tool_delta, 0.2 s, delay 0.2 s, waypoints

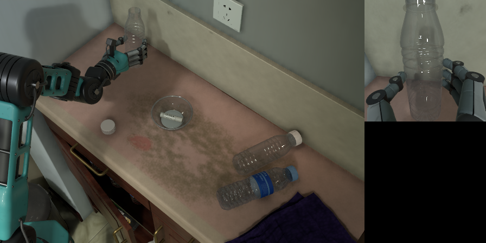R -163 966 933, 52 11 84, 85 -3 -52, 56, tips 0 -37 122, 19 33 123, 0 33 123, -19 32 123. Camera 2071, -2 83 56, 100 2 0

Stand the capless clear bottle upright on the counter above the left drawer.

R491499501502508500486t500505499i500497500m500498500r500497500
